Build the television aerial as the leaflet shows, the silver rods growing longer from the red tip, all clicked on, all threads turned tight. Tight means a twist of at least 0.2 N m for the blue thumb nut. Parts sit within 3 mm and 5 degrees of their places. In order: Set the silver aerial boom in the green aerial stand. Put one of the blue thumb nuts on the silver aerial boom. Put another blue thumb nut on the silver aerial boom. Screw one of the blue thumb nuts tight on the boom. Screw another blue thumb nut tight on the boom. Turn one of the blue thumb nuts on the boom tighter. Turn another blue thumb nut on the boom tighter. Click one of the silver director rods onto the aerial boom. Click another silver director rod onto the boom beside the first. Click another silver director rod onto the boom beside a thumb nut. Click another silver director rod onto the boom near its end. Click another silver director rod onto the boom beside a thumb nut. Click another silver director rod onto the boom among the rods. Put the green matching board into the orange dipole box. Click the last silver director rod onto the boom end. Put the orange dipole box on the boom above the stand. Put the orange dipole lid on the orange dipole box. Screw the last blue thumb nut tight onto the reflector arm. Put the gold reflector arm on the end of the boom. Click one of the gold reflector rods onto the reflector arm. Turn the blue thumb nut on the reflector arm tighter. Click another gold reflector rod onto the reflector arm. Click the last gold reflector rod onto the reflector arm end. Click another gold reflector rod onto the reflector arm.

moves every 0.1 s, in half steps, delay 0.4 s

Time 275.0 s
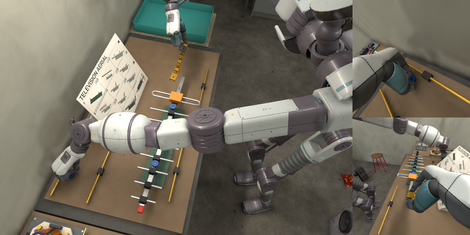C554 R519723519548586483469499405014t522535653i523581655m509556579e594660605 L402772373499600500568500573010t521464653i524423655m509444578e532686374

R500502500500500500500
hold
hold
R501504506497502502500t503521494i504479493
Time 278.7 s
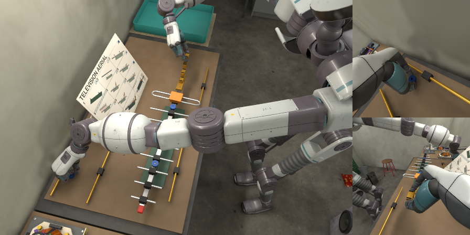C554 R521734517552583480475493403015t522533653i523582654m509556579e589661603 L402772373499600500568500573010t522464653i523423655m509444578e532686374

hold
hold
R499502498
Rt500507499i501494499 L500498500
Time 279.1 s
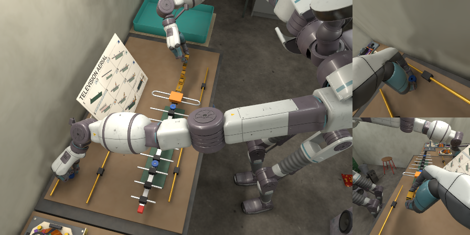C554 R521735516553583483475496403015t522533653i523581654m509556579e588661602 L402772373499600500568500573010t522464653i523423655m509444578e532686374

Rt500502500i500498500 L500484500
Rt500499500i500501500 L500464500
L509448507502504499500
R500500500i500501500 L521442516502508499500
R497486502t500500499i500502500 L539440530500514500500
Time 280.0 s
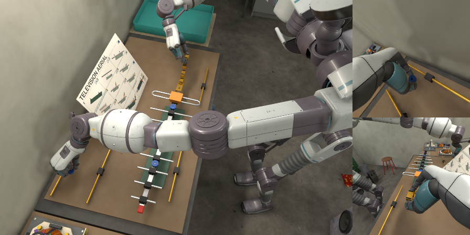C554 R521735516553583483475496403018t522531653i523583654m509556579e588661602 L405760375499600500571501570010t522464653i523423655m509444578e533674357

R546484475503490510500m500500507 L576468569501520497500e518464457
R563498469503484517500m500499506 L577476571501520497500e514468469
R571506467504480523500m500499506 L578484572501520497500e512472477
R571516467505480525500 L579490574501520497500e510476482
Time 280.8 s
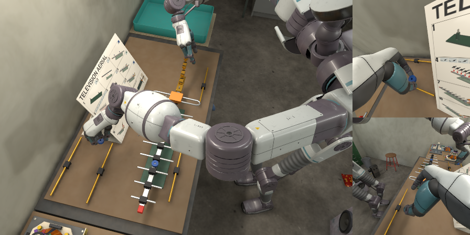C554 R534728509541591492488497401039t521517653i521598654m509554592e598661606 L437744403499600500588501547010t522464653i523423655m509444578e540654337

R522576498498478524500 L575502579502520499500e496494509
R519576500496478525500 L574500577502520499500e493494516
R515574502496480525500 L574500577501520497500e492494518
R513564502496482521500 L572496578499520498500e492494521
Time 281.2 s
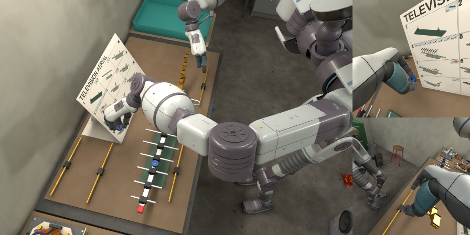C554 R544739504524597500504499400039t521517653i521598654m509554593e601663607 L453744420499600500595501532010t522464653i523423655m509444578e540652337

R510554501498486515500 L572496578499520498500e489496528
R504542500499492510500 L572496578501520497500e488496530
R500528500 L571496576502520499500e488492535
R500514500 L571492576500520500500e487492538
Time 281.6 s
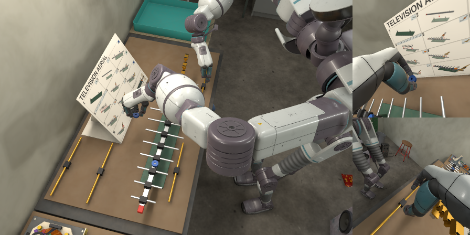C554 R547756504505600500520499402039t521517653i521598654m509554593e603665608 L470744437499600500598501518010t522464653i523423655m509444578e538651341

L573494575500520500500e487496540
L575496576501520497500e487498540
L573492575502520499500e487496549
L571498572500518500500e487500552
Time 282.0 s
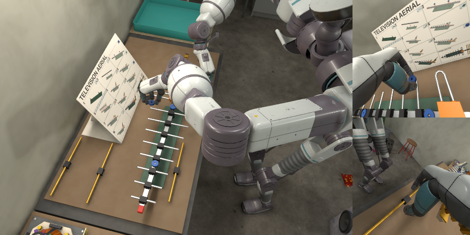C554 R547764504499600500525500403039t521517653i521598654m509554593e601666607 L485743454499600500600501503010t522464653i523423655m509444578e536649348

L568500567500518500500e488502547
L556508555501516497500e491508543
L543516542501512497500e492512530
L525522522502508499500e495516519
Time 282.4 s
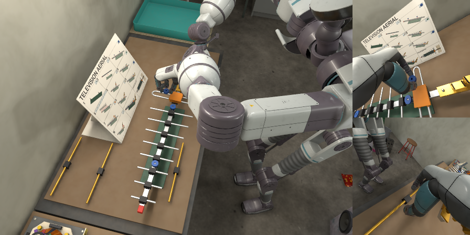C554 R547764504499600500525500403039t521517653i521598654m509554593e602666607 L501741470499600500599501488010t522464653i523423655m509444578e533649359

L511524510
L501516502
hold
hold
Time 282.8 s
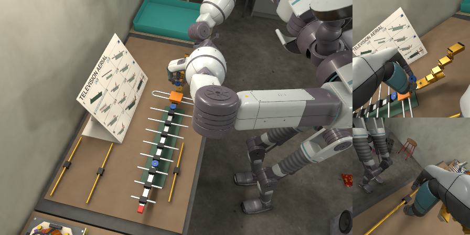C554 R547764504499600500525500403039t521517653i521598654m509554593e602666607 L513744481500600500597500477010t522464653i523423655m509444578e531651366

hold
L500500500
hold
L500504500
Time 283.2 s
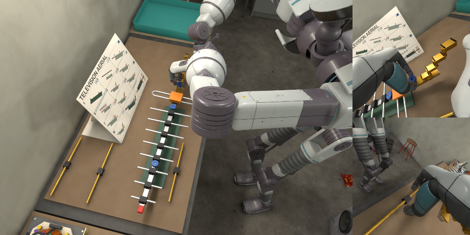C554 R547764504499600500525500403039t521517653i521598654m509554593e602666607 L513746482500600501597500477010t522464653i523423655m509444578e531653366

L502508499
L502508499
L499508498
L499508498
L500510500
L500508500
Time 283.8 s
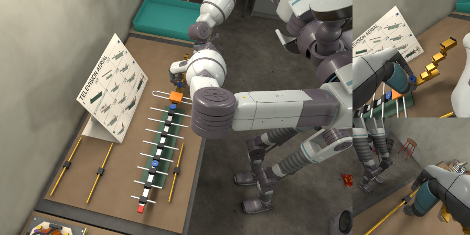C554 R547764504499600500525500403039t521517653i521598654m509554593e602666607 L513748482500600501597500477010t522464653i523423655m509444578e530654366

L500508500
hold
hold
hold
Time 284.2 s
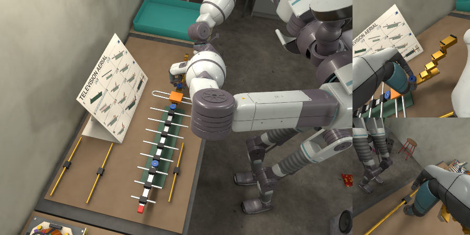C554 R547764504499600500525500403039t521517653i521598654m509554593e602666607 L513749482500600501597500477010t522464653i523422655m509444578e530655366

R497516499t500502500i500498500 Lt502491498i501508498
R496530498t500506500i500495500 Lt500497499i500503499
R499532498 L500504500t500501500i500500499
R500526500i500495500 L502508499500502500500i500499500
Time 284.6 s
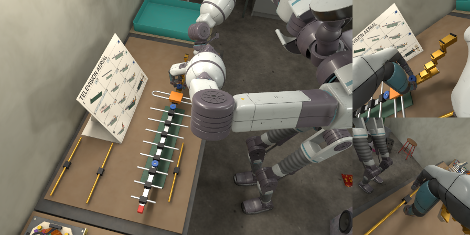C554 R547764504499600500525500403039t521517653i521598654m509554593e602666607 L513750482500600501597500477010t522464653i524422655m509444578e530655366

R500518500500504500500t500503500i500495500 L515506482t500501500e503498482
R500510500500512500500t500503500 L525502467t500501500i500499500e506494471
R502502499500520500500t500503500i500496500 L515500482t500503500i500500499e503496489
R502500499498524501500t501504500i501496500 L501502509t500504500i500503499e498502513
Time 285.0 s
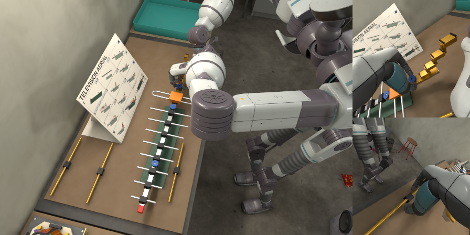C554 R547770504500600500525500403031t521522653i522593654m509554593e598667606 L513751482500600501597500476012t522465653i523421654m509444578e530656366

R501498502498526501500t501504500i501496500 L500500528e496502528
R501500502500526500500t500504500i500496500 L507500535i501504499
R501502502500516500500t500504500i500496500 L518500531
Rt500504500i500496500 L519498524i501506499
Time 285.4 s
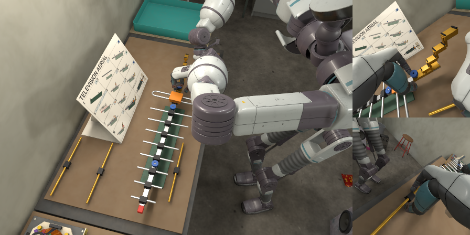C554 R547771504500600499512500401025t521526653i522588655m509554593e601667607 L515751478499600501597501476018t522467653i522414655m509444578e531655364

Rt500504500i501496500 L483498519
Rt500499500i500501500 L447500517i501506499e498498513
Rt501514496i502486496m500500498 L459500501i500501500m500501503
Rt503530491i505471490m500499496 L493498484t500499500i500497500m500501507
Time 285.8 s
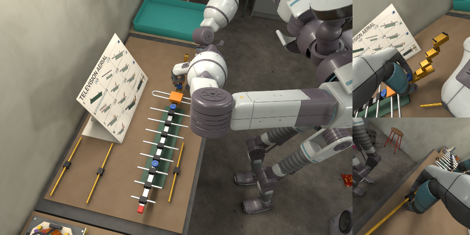C554 R547772504500600499500499400018t521530653i523584655m509554593e605667608 L517751485500600501597500476020t522469653i523414655m509444578e530656370

Rt504541484i507461483 L503498470
Rt505539485m500500496 L496500465t496496499i499498500m500501505
Rt506540485i506461483m500500496 L483500471e505492476
Rm500500496 L480500477t496495499
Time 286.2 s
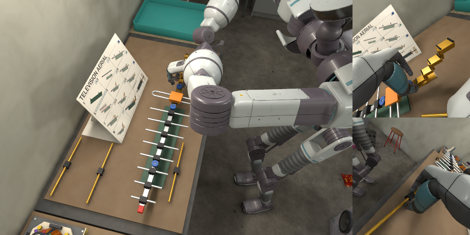C554 R547772504500600499500499400015t521533652i524581654m509554591e605667608 L511751485500600501597500476019t524471654i523418654m509445582e530656370

R498500501m500500496 L517500481t497494499
L555502483t499494499e502500485
Rt507540484m500500496 L544500500t501498500m500500502
L508498518t501501500m500500503
